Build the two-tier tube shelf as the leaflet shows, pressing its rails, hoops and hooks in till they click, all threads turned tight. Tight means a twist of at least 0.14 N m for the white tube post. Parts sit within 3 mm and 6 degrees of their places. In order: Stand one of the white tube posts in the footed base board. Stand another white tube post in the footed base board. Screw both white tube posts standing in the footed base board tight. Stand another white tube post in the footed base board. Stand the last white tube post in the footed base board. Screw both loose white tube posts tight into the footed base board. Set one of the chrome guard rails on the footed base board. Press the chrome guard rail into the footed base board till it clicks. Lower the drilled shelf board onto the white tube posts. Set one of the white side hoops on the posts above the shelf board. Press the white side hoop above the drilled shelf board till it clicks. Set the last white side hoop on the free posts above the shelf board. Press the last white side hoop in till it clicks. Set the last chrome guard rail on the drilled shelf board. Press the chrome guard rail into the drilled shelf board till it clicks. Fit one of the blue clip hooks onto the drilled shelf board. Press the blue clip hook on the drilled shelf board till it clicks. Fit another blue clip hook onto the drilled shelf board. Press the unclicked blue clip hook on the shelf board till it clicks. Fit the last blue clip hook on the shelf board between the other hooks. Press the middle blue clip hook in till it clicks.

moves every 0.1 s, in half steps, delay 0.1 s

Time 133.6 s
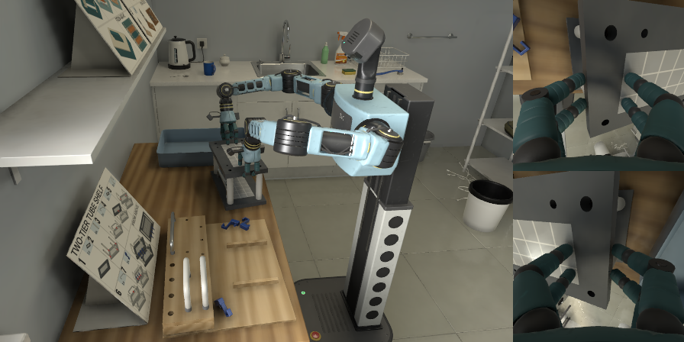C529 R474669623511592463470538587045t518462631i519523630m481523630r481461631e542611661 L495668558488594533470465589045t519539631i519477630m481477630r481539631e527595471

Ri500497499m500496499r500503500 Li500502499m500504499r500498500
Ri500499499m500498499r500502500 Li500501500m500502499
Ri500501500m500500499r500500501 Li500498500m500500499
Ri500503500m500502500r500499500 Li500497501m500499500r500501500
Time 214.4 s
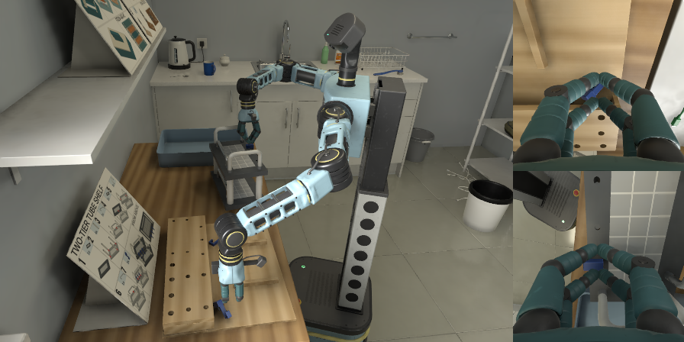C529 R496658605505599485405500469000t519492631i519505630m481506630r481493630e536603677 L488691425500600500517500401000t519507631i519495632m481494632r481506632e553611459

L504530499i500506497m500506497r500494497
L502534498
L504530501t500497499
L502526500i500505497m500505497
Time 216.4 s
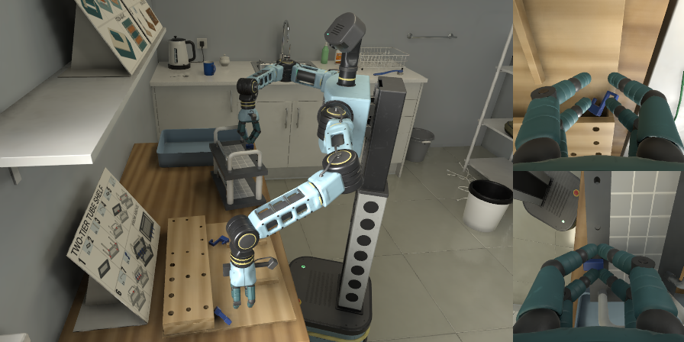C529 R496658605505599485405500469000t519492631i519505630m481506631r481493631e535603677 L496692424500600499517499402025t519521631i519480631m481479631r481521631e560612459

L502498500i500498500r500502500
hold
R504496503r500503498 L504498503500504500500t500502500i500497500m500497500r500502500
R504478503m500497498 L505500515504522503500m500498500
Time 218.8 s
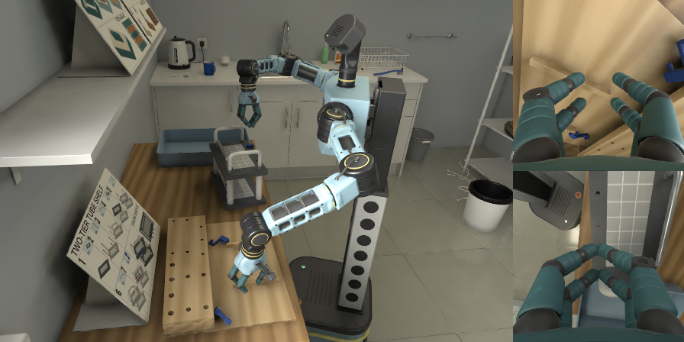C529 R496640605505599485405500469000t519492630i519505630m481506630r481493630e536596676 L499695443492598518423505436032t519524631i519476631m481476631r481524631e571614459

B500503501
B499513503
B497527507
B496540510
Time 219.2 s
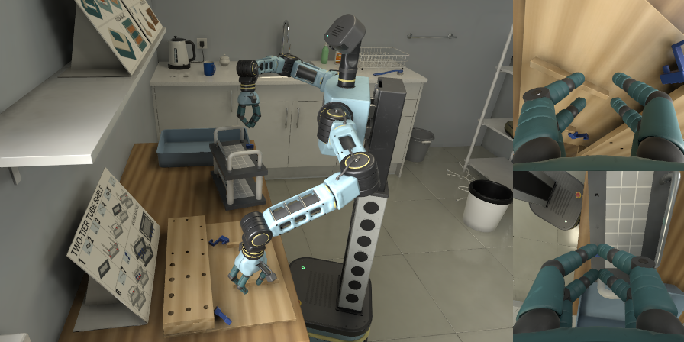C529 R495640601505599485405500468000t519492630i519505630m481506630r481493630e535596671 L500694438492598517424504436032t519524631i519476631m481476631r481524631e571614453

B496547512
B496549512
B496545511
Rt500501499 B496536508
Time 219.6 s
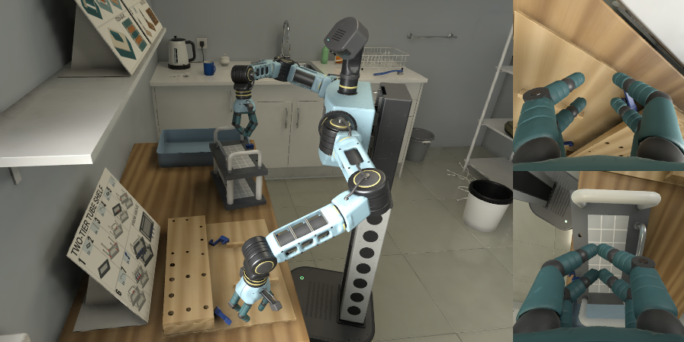C529 R491640576506599486406500465000t519492630i519505630m481506630r481493630e529596649 L501696414491598518426505433032t519524631i519476631m481476631r481524631e572614434

B497522505
hold
R504500509
Rt500497501i500504501m500504501r500496501
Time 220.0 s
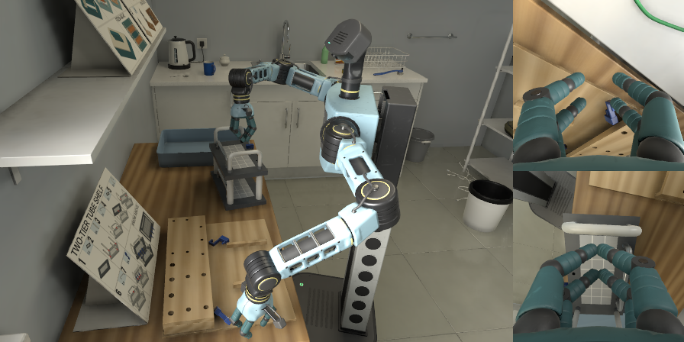C529 R491640571506599486407500464000t519492630i519505630m481506630r481493630e528596644 L502695408491598517426505433032t519524631i519476631m481476631r481524631e574614428

Rt500500501i500502501m500501501r500499501
Rm500500501
Rt500502500i500499500
Rt500501499i500500499m500500499r500500499
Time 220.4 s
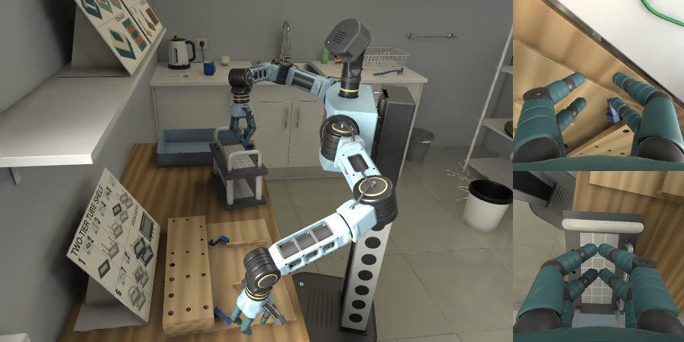C529 R491640570506599486407500464000t519491631i519507631m481508631r481492631e528596643 L502695408491598517426505432032t519524631i519476631m481476631r481524631e573614428

Rt500512494i500482490m500482490r500518490
Rt500522486i500468476m500468476r500532477
Rt500525482i500463469m500464469r500536469
Rt500519488i500471478m500471478r500529479
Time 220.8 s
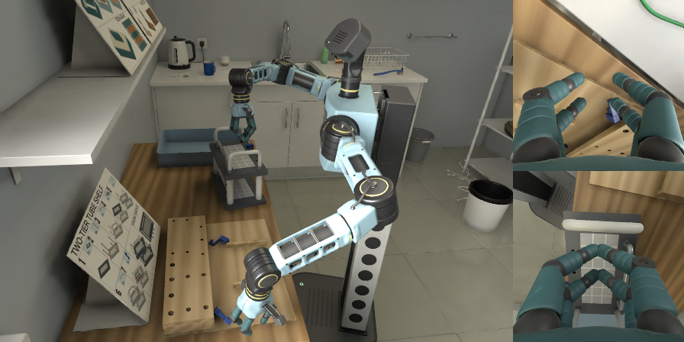C529 R491640571506599486407500464000t519495629i519504629m481505629r481495629e528596643 L502695408491598517426505433032t519524631i519476631m481476631r481524631e573614428

Rt500512493i500479486m500480487r500520487
Rt500505497i500488493m500489493r500511493
Rt500499500i500498498m500498498r500502498 L495498505
Rt500497501i500502500m500502500r500498500 L473498509
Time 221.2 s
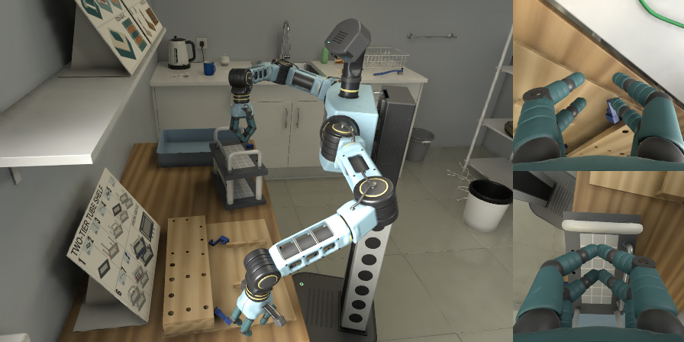C529 R491640570506599486407500464000t519493629i519504629m481506629r481494629e528596643 L502695408491598517426505433032t519524631i519476631m481476631r481524631e573614428

Ri500502500m500502500r500498500 L449498514
L434498516
Rt500507497i500489495m500490495r500510495 L438498515
Rt500518490i500474483m500474483r500526483 L460498510
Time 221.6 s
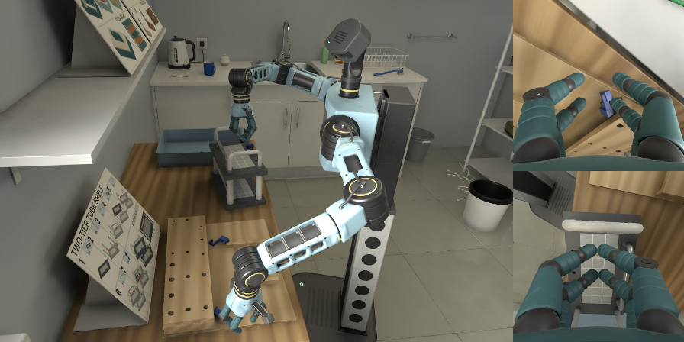C529 R491640570506599486407500464000t519491630i519506629m481507629r481492629e528596643 L494695410491598517426505433032t519524631i519476631m481476631r481524631e567614427

Rt500525483i500466471m500466471r500534472
Rt500518488i500474480m500474480r500526481
Rt500511493i500482488m500482488r500518488
Rt500505498i500491495m500491495r500509495
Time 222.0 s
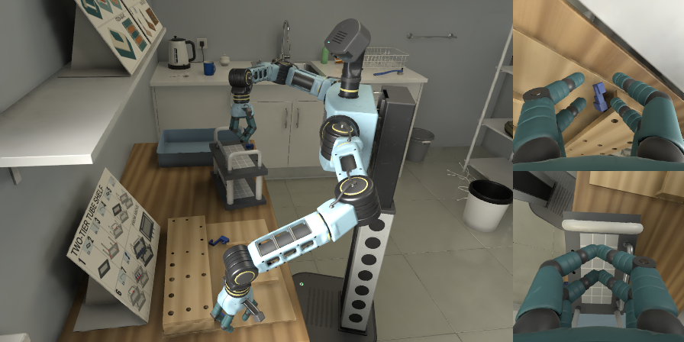C529 R491640570506599486407500464000t519493628i519503627m481505627r481495627e528596643 L490695411491598517426505433032t519524631i519476631m481476631r481524631e563613427

Rt500499501i500501500m500501500r500499500
Rt500496502i500505502m500504502r500495502
Rt500497501
Rm500502501r500498501
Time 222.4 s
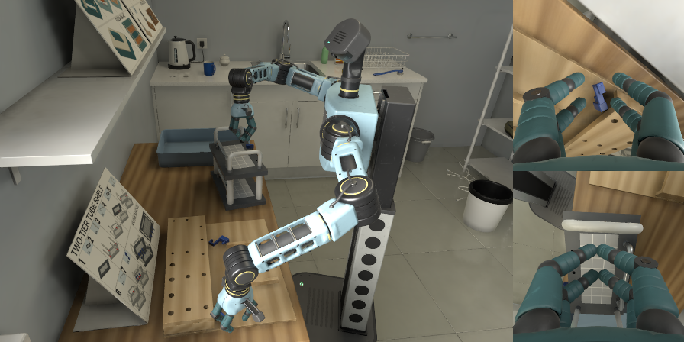C529 R491640570506599486407500464001t519489630i519507629m481508629r481491629e528596643 L490695411491598517426505433032t519524631i519476631m481476631r481524631e563613427

Rt500511495i500485492m500485492r500515492
Rt500522487i500470478m500470478r500531478
Rt500525483i500466470m500466471r500534471
Rt500518489i500474480m500474480r500527480 L501498502
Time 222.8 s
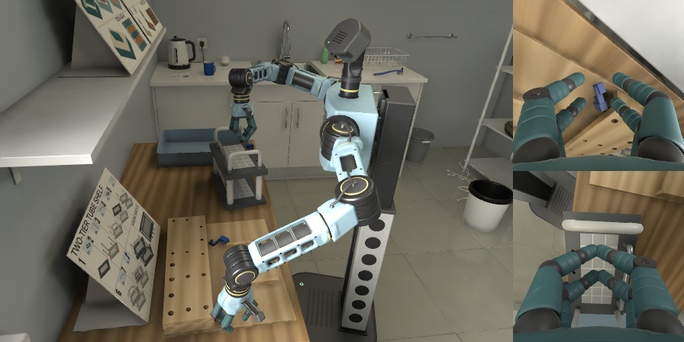C529 R491640570506599486407500464000t519493628i519503627m481504627r481495627e528596643 L490695411491598517426505433032t519524631i519476631m481476631r481524631e563613427

Rt500512494i500482488m500482488r500519488
Rt500505497i500490494m500490494r500510494
Rt500499500i500500499m500499499r500501499
Rt500495502i500505502m500505502r500495502
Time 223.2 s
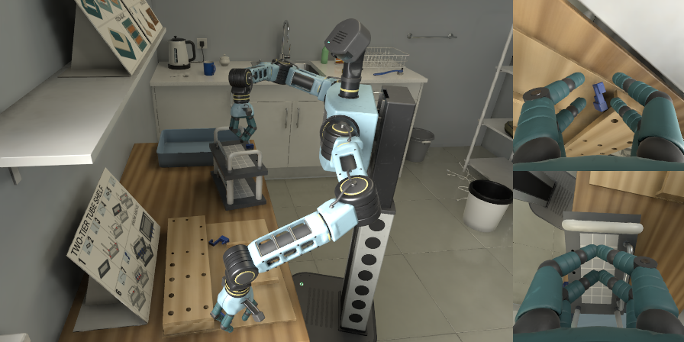C529 R491640570506599486407500464000t519492628i519504627m481506627r481494627e528596643 L490695411491598517426505433032t519524631i519476631m481476631r481524631e562613427

Ri500505502r500495502
Rt500499501i500502501m500502501r500498501
Rt500513494i500483490m500482490r500518490
Rt500524485i500468476m500468476r500532476
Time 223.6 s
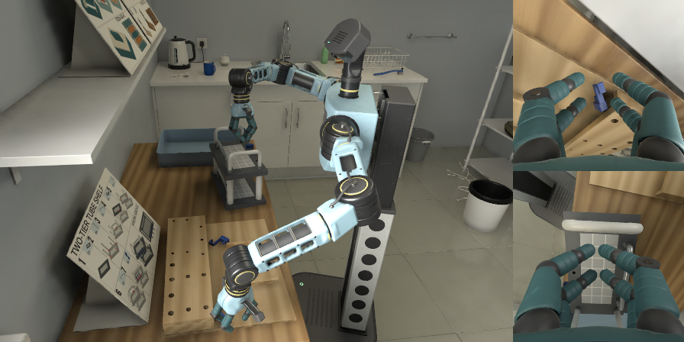C529 R491640570506599486407500464000t519492629i519505627m481506627r481493627e528596643 L490695411491598517426505433032t519524631i519476631m481476631r481524631e562613427

Rt500524483i500468472m500467472r500533472
Rt500517489i500475481m500474481r500526481
Rt500511494i500483489m500482488r500517489
Rt500505498i500492495m500491495r500509495
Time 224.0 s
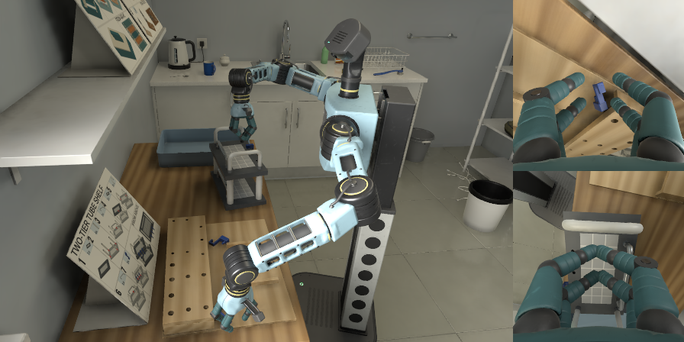C529 R491640570506599486407500464000t519493627i519503626m481505627r481495626e528596643 L490695411491598517426505433032t519524631i519476631m481476631r481524631e562613427

Rt500498501i500501500m500500499r500499500
Rt500495503i500506503m500506503r500494503
Rt500495502i500506503
Rt500500501i500501501m500502501r500498501
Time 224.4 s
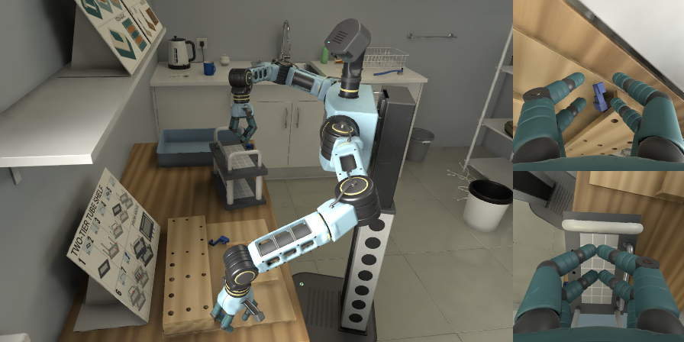C529 R491640570506599486407500464001t519489629i519506628m481508628r481491628e528596643 L490695411491598517426505433032t519524631i519476631m481476631r481524631e562613427

Rt500514493i500482490m500482490r500518490
Rt500525485i500467476m500467476r500533476
Rt500523484i500468474m500468474r500532474 L501510502501498498500
Rt500516490i500477483m500477483r500523483 L498524506
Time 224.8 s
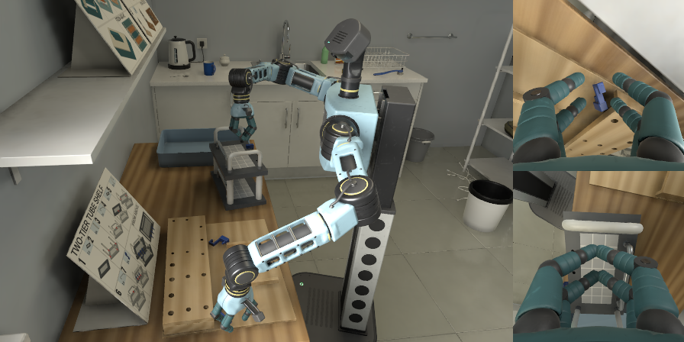C529 R491640570506599486407500464000t519493627i519503626m481505626r481495626e528596643 L490695411491598517426505432032t519524631i519476631m481476631r481524631e562613427

Rt500510495i500485490m500485490r500515491 L496534507
Rt500503498i500493496m500493496r500506496 L496536507t500497500i500504500m500503500r500495500
Rt500497501i500503501m500503501r500497501 L498534508t500496500i500505500m500505500r500494500
Rt500495503i500506503m500506503r500494503 L500530506498500499500t500496500i500505500r500494500
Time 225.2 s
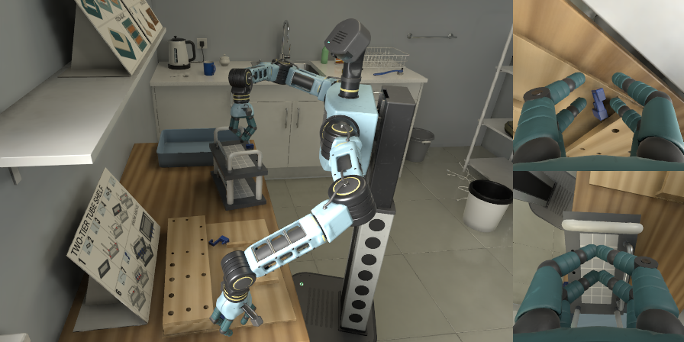C529 R491640570506599486407500464000t519491628i519504627m481506627r481493627e528596643 L489701412492598518427506432028t519522631i519478631m481478631r481521631e558613428

Rt500496502 L501522504t500496500i500505500m500504500r500494500
Rt500507497i500491495m500490495r500510495 Lt500496500i500505500m500504500r500494500
Rt500520489i500473482m500472482r500528482 L501502502500500500500t500496500i500505500m500504500r500494500
Rt500527483i500465471m500464471r500536471 L501498502t500496500i500505500m500504500r500494500
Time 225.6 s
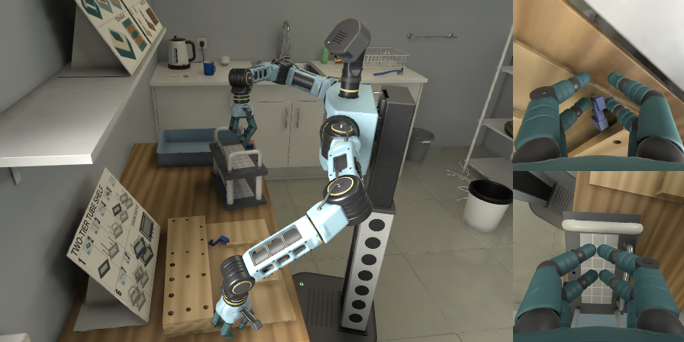C529 R491640571506599486407500464000t519493628i519503626m481505627r481494626e528596643 L489704412492598517427506432017t519517631i519484631m481483631r481514631e557614428

Rt500520488i500473479m500472479r500528479 Lt500496500i500505500m500504500r500494500
Rt499513493i500481487m500480487r500520487 Lt500496500i500505500m500504500r500494500
Rt499507497i500489494m500488494r500511494 Lt500496500i500505500m500505500r500494499
Rt500501500i500498499m500497499r500502499 Lt500496500i500505500m500505500r500494499
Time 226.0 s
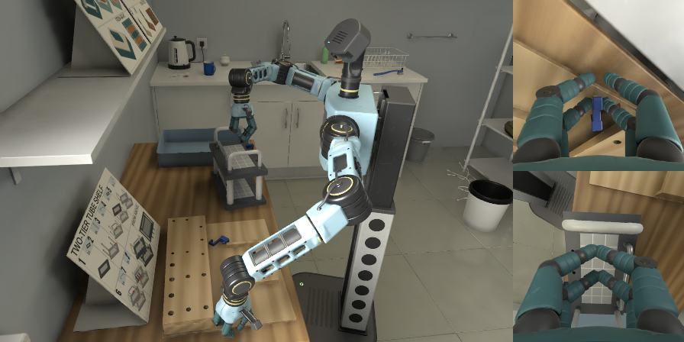C529 R491640571506599486407500464000t519492628i519503626m481505627r481495627e528596643 L489704412492598517427506432006t519512631i519490631m481486631r481508632e556614428

Rt500496502i500506503m500505502r500495503 Lt500496500i500505500m500499500r500499499
Rt500496502m500505502r500495502 Lt500496500i500505500m500499499
Rt500497501 Lt500496500m500500499
Rt500508496i500489494m500489494r500511494 Li500501499m500502499
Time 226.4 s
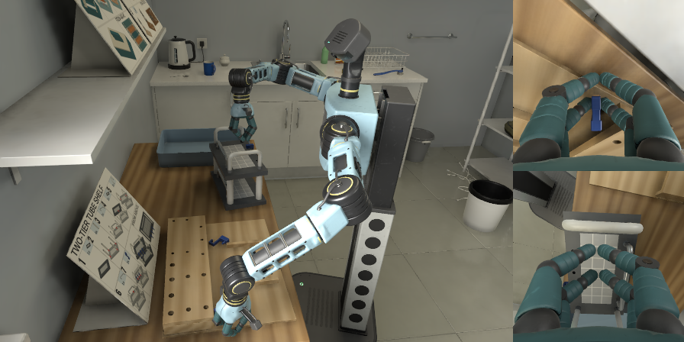C529 R491640570506599486407500464003t519488630i519508629m481509629r481490629e528596643 L489704412492598517427506432000t519508631i519494632m481485631r481508631e556614428

Rt500520489i500473482m500472482r500528482 Lt500498499i500506497m500507498r500494498
Rt500526483i500465471m500464471r500536472 Li500506497
Rt500520488i500473479m500472479r500528479 Lt500498498r500494498
Rt500513493i500481487m500480487r500520487
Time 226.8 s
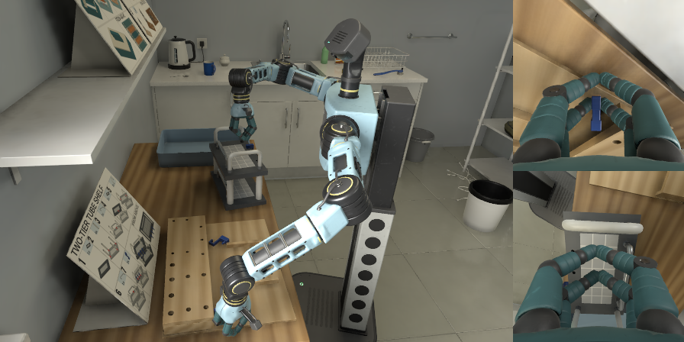C529 R491640570506599486407500464000t519493628i519502626m481505627r481495626e528596643 L489704412492598517427506432000t519508631i519495631m481487631r481506631e556614428

Rt500507496i500489493m500488493r500512493
Rt500501500i500498499m500497499r500503499 Li500505498
Rt500496502i500506502m500505502r500495502
Rt500496502i500506502r500495502
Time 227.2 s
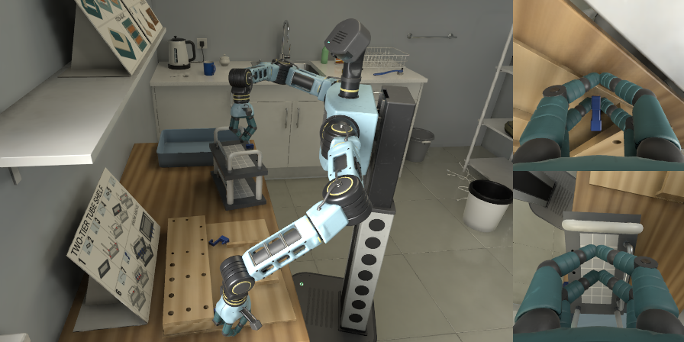C529 R491640570506599486407500464000t519491629i519505627m481507628r481493627e528596643 L489704412492598517427506432000t519508630i519495631m481487631r481506631e556614428

hold
Rt500509496i500488494m500487494r500513494
Rt500521488i500471481m500471481r500529481
Rt500526483i500465472m500466472r500535472
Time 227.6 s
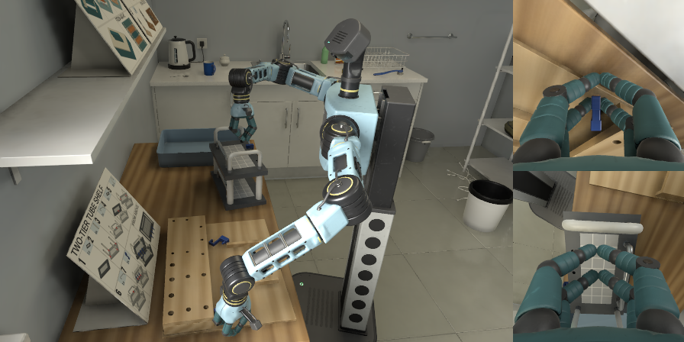C529 R491640570506599486407500464000t519492628i519504626m481505627r481494627e528596643 L489704412492598517427506432000t519508630i519495631m481487631r481506631e556614428

Rt500519488i500474480m500473479r500527479
Rt500513493i500482488m500481487r500519487
Rt500507497i500490495m500489494r500510494
Rt500501500i500499500m500499499r500501499 Li500504498
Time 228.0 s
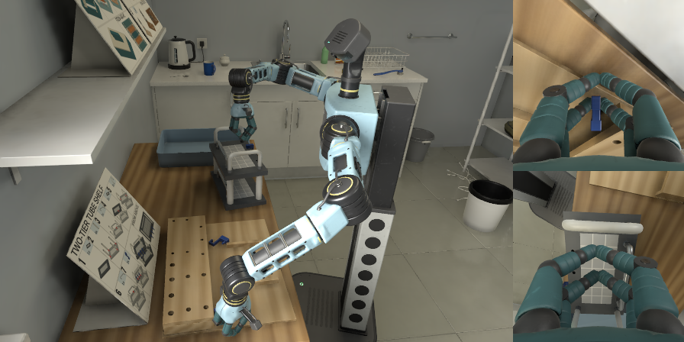C529 R491640570506599486407500464000t519492628i519503626m481505627r481494627e528596643 L489704412492598517427506432000t519508630i519495631m481487631r481506631e556614428

Rt500496502i500506503m500505502r500495502
Rt500496502m500505502r500495502
Lt500498499
Rt500510495i500486492m500486492r500515492
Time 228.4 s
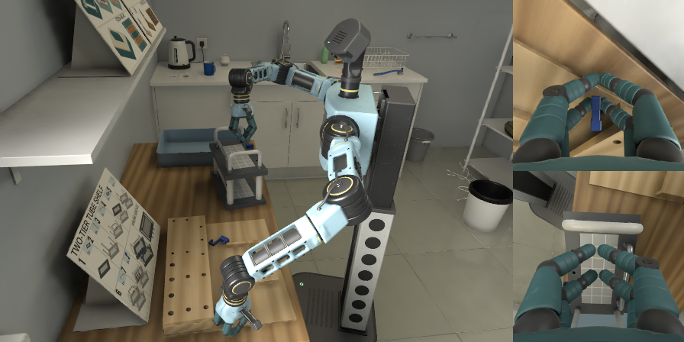C529 R491640570506599486407500464003t519488630i519508629m481509629r481490629e528596643 L489704412492598517427506432000t519508630i519495631m481487631r481506631e556614428

Rt500522487i500470479m500470479r500531479
Rt500525483i500466471m500466472r500534472
Rt500520488i500473479m500472479r500528479
Rt500513492i500481486m500480486r500520486
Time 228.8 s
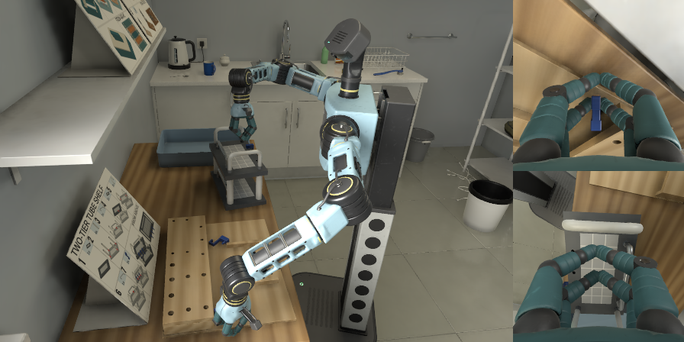C529 R491640570506599486407500464000t519493628i519502626m481505626r481495626e528596643 L489704412492598517427506432000t519508630i519495631m481487631r481506631e556614428

Rt500507496i500489493m500488493r500512493
Rt500501500i500498499m500497499r500503499
Rt500495503i500507503m500506503r500494503
hold
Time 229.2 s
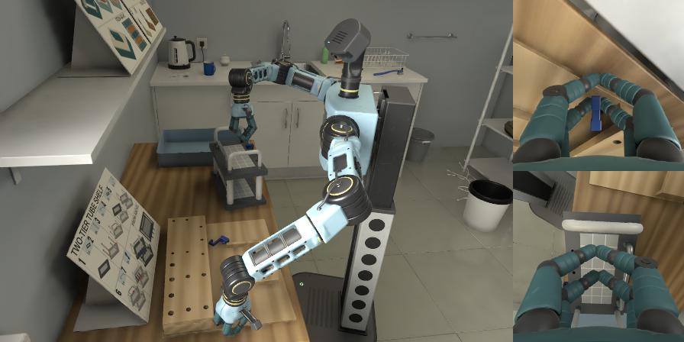C529 R491640570506599486407500464000t519490629i519505627m481507628r481493628e528596643 L489704412492598517427506432000t519508630i519495631m481487631r481506631e556614428

Rt500498501i500503501m500502501r500498501
Rt500513493i500483490m500482490r500517490 Lt500498499i500503498
Rt500524485i500468476m500467476r500532476
Rt500524484i500469474m500468473r500532473
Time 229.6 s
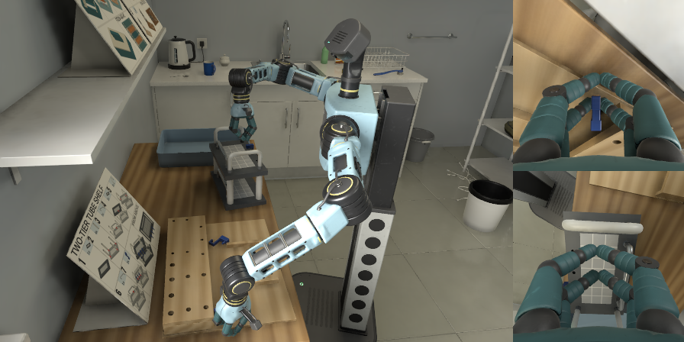C529 R491640570506599486407500464000t519492628i519503626m481505627r481494627e528596643 L489704412492598517427506432000t519508630i519495630m481487631r481506631e556614428

Rt500516490i500477483m500476482r500524482
Rt500510495i500486491m500484490r500516490
R503500503500504500500t500504498i500494497m500493496r500507496 L502494501
R503500505500528500500t500497502i500503502m500502501r500498501 L502474501
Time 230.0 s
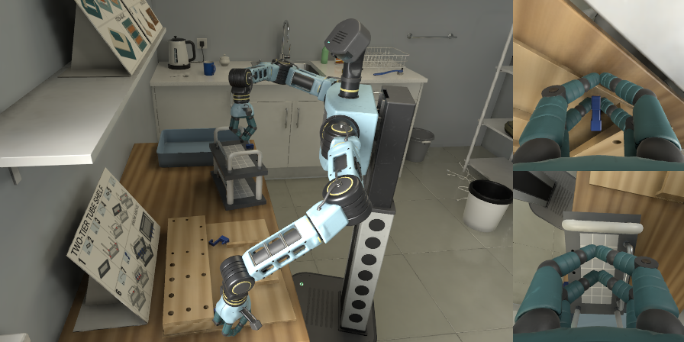C529 R491640571506599486407500464000t519492628i519503625m481505627r481494626e528596643 L489704412492598517427506432000t519508630i519495630m481487631r481506631e556614428

R504502509502560501500t500495503i500507504m500506503r500494503 L500448506502506501500
R505502514504594499500t500496502i500506503 L497424528506530502500e521502499
R506504516504618499500t500504498i500496498m500495498r500505498 L490412553512562503500e507500498
R504504518504632499500t500517491i500477486m500477486r500524486 L481418580516596502500e482500504
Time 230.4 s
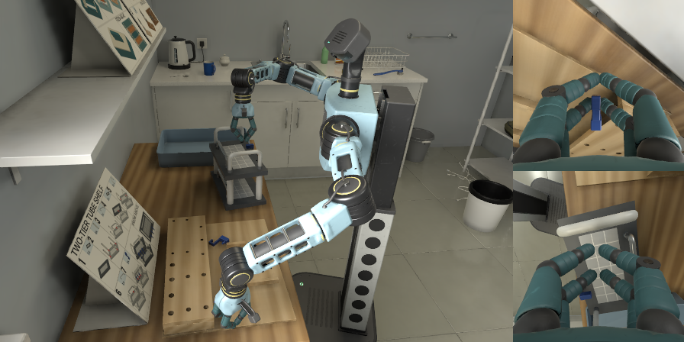C529 R491641572500599486400501507002t519489630i519507628m481509629r481490628e529594646 L488694416494598520419507442000t519508630i519495630m481487631r481506631e560613427

R504506518504640499500t500526483i500465472m500464472r500536472 L477430597520620503500
R504506518505642497500t500521486i500471476m500470476r500530476 L470438608524632502500
R504506518503642497500t500515491i500479485m500477484r500522484e507470496 L471444612524636502500
R504506518503642497500t500508496i500487492m500486491r500514491e506468491 L471446612525636498500
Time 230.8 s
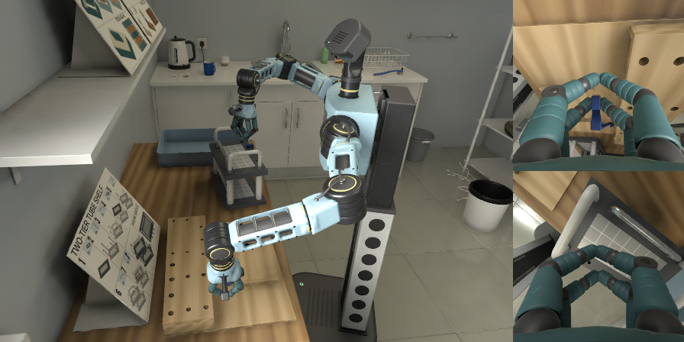C529 R491642575492599492435501576000t519493627i519502626m481505627r481495627e531590647 L484684432511595530401509509000t519508630i519495630m481487631r481506631e552612428

R504504518501640496500t500502499i500496498m500495497r500505497 L472446615522636493500t500499500
R504506518502642494500t500496502i500506502m500504502r500496502 L472444615520636489500
R501506519500642494500t500496502i500507503m500505502r500495502 L472444617517636484500
R501506519500642494500r500496502 L471446619513636481500e377476567
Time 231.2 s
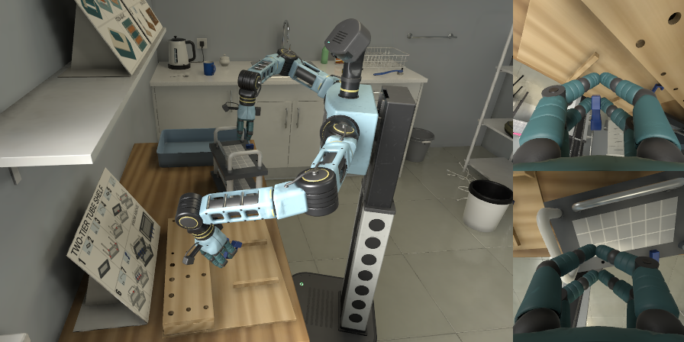C529 R491643577492600500509501600001t519489629i519507627m481508628r481492628e532586645 L480675450537590522436508576000t519508630i519495630m481487631r481506631e535610434

R503506519499640496500t500510496i500487493m500486493r500514493 L471446619512636478500e380474578
R504504518499640498500t500522487i500470479m500470479r500530479 L473446619508636477500e386472588
R504504518497640497500t500526484i500465472m500466472r500534472 L475446618504636476500i500504499e396468597
R504504518494642498500t500518489i500474481m500474480r500526480 L477444620500636477500t500498499e406456606
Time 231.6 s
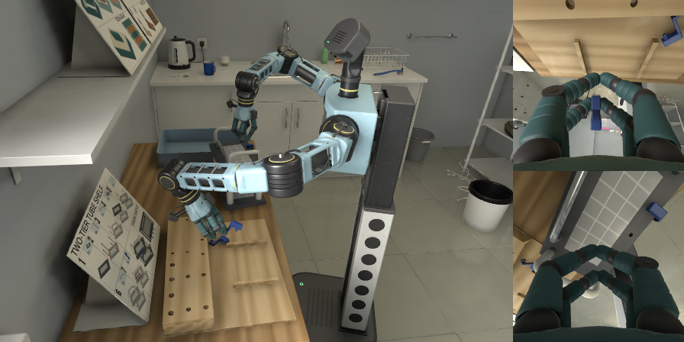C529 R491644580496600503577501564000t519493628i519503626m481505627r481495626e533583644 L475666468553584489509507599000t519508630i519495630m481487631r481506631e516605447

R503504519494642498500t500512494i500483489m500482488r500518488e510482501 L479444619493634480500e419440613
R503506519494640498500t500506497i500491495m500491494r500509494e512482503 L479444619489634480500e434430619
R503504519494636498500t500499501i500500501m500499500r500501500e514482504 L480446617484634483500e448428619
R502504515496618499500t500495502i500506503m500506503r500494503 L482446615481634485500e464432615
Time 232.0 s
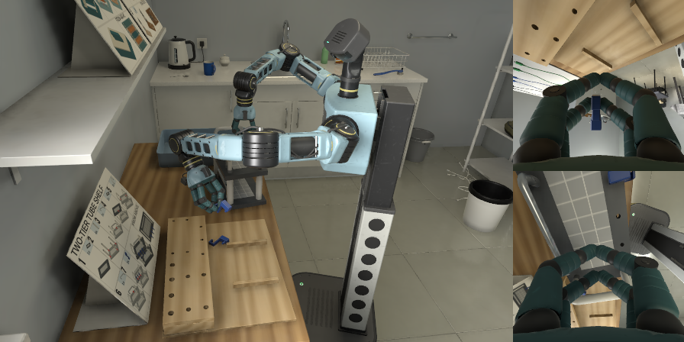C529 R491645583499600502599501490000t519492628i519504626m481506627r481494627e535580645 L471657487538577448576506564000t519508630i519495631m481487631r481506631e505595465

R503502511496594499500 L482446615481634487500e480428607
R502502507498558499500 L485446614479634493500e495430592
Rt500511495i500486492m500485492r500515492 L483446611478636496500
Rt500522487i500470478m500469478r500531478 L486448610479636503500
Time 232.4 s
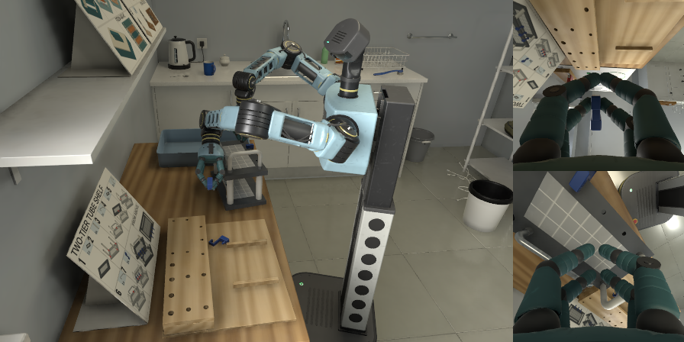C529 R491646585500600500587500450000t519491629i519506627m481507628r481492628e536578645 L466648505491568427600505492000t519508630i519495631m481487631r481506631e503583481

Rt499525483i500466471m500465471r500535471 L484448608480636507500
Rt499518489i500475481m500473480r500527480 L485448604480634511500
R502498499499500502500t500511494i500483489m500481488r500519488 L484450599480628511500
Rt500505498i500492495m500490495r500510495 L487456583483610510500e524472471
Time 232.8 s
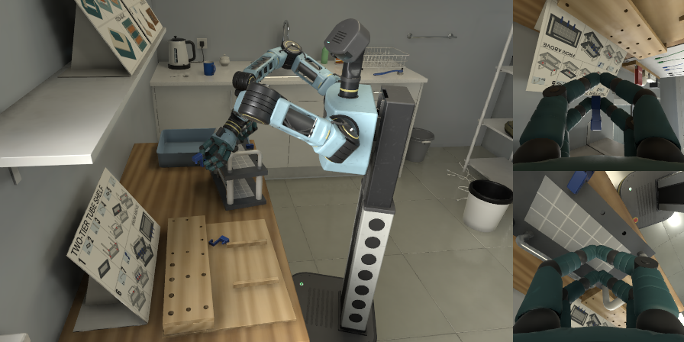C529 R491646585500600500586500449000t518493627i519503626m481505627r481495626e536578646 L462640523438558448566504425000t519508630i519495631m481487631r481506631e506575483

Rt500499501i500501500m500499500r500501500 L489466565488586507500
Rt500495502i500506503m500505502r500495502 L494478538493552504500
Rt500495502i500506503 L497490518497526503500
Rt500501499i500497499m500496498r500504498
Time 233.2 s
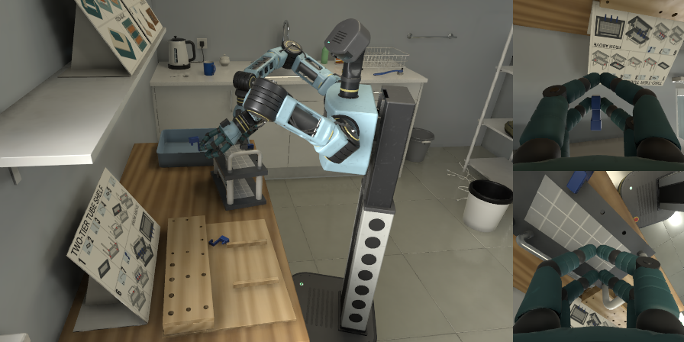C529 R491646585500600500586500449003t519489629i519507628m481508628r481491628e536578646 L460635532420553472533500406000t519508630i519495631m481487631r481506631e509573479

Rt500516491i500479486m500478486r500522486
Rt500526483i500466472m500466472r500534473
Rt500521487i500472477m500470476r500530477
Rt500514492i500480486m500478485r500522485 L502498499
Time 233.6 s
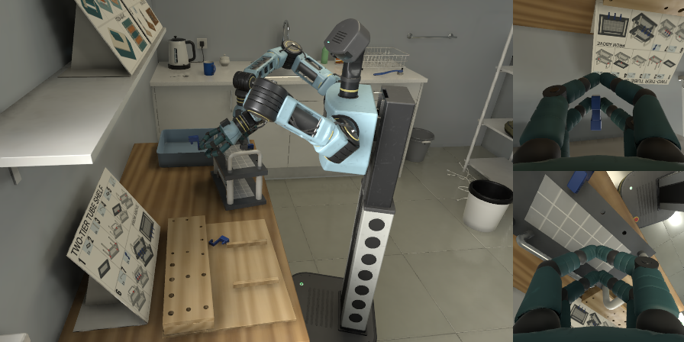C529 R491646585500600500586500449000t519493627i519502625m481505626r481495626e536578646 L460635532419553473532500405000t519508630i519495631m481487631r481506631e509573479

Rt500508497i500488493m500486492r500513492
Rt500502500i500497499m500495498r500505498 L501498496
R502498499t500495502i500506503m500505502r500495502
Rt500495502i500507503m500506502r500494502
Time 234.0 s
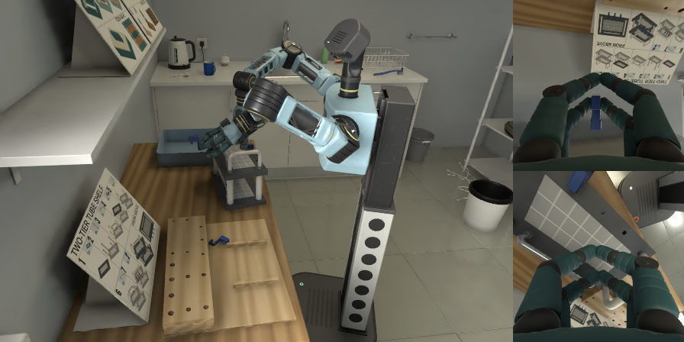C529 R491646585500600500586500449000t519491628i519504626m481506627r481493627e536578646 L460635532420553473532500405000t519508630i519495631m481487631r481506631e509573478

Rt500496502r500495502
Rt500510496i500487493m500486493r500514493
Rt500522488i500470480m500470480r500530480
Rt500526483i500466472m500465472r500535472
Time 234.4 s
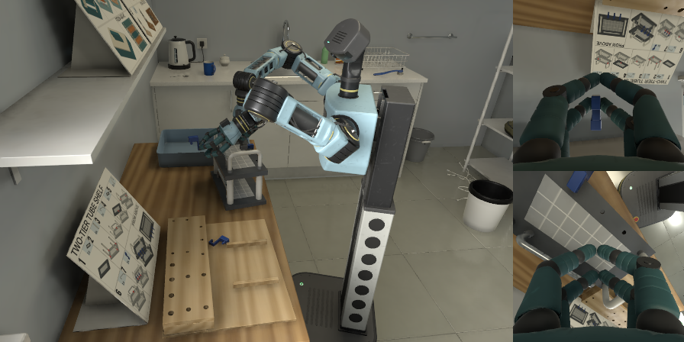C529 R491645585500600500586500449000t519493628i519503626m481505626r481495626e536578646 L460635532420553473532500405000t519508630i519495631m481487631r481506631e509573478

Rt500520487i500473479m500471478r500529478
Rt500514492i500481487m500479486r500521486
Rt500508496i500489493m500487492r500513492
Rt500502500i500498499m500496498r500504498
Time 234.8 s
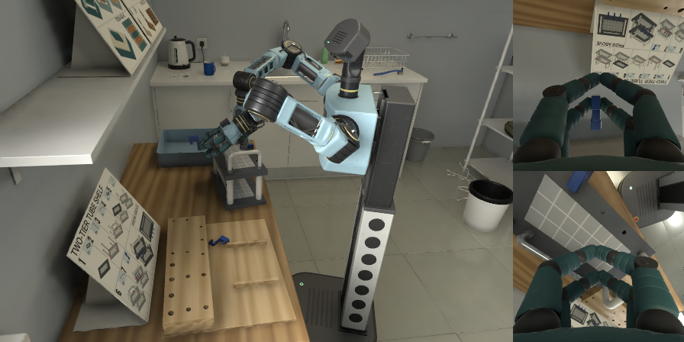C529 R491645585500600500586500449000t519492628i519502625m481505626r481495626e536578646 L460635532420553473532500405000t519508630i519495631m481487631r481506631e509573478

Rt500495503i500507504m500505503r500495503
Ri500507503m500505502
Rt500497501i500505502m500504502r500496502
Rt500512494i500485491m500484491r500516491
